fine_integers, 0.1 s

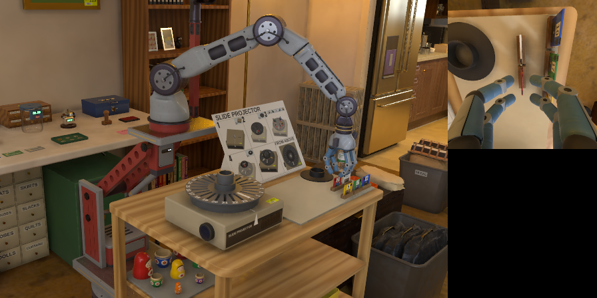R 781 330 922, -1 0 -100, 100 -1 -1, 25, tips 19 -21 146, 18 20 146, -18 21 147, -18 -20 147. Base. Camera 1654 -1187 1542, -66 68 -31, 71 70 3
78115,32953,92204,-22291,-22096,84,2480,1852,-2083,14631,1842,1997,14619,-1842,2050,14670,-1842,-2046,14670,0,0,0

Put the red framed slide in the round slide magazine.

78136,32920,92013,-22359,-22041,-6,2489,1852,-2143,14619,1842,2030,14629,-1842,2086,14680,-1842,-2009,14645,4,-7,1
